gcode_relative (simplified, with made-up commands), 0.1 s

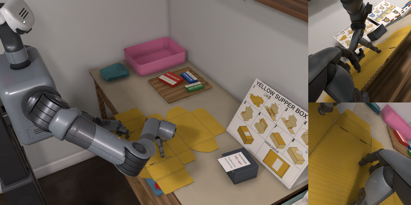R 513 -71 13, 1 1 -100, 25 97 1, 73, tips 17 -14 121, 29 106 123, 6 44 75, -13 40 67. L 370 32 44, 43 -25 -87, -75 44 -50, 31, tips 18 -14 109, 27 -78 109, 6 -44 75, -13 -40 67. Base. Camera 38 -1065 1123, 34 72 -61, 88 -46 -6

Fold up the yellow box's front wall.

T1 G91 G1 X0.0 Y0.0 Z0.0 A0.0 B0.0 C0.0 S57.7
T1 M100 (thumb) -0.4 1.1 0.8
T1 M100 (index) 0.1 -2.0 0.5
T2 G91 G1 X12.5 Y-0.1 Z6.7 A0.0 B0.0 C0.0 S28.9
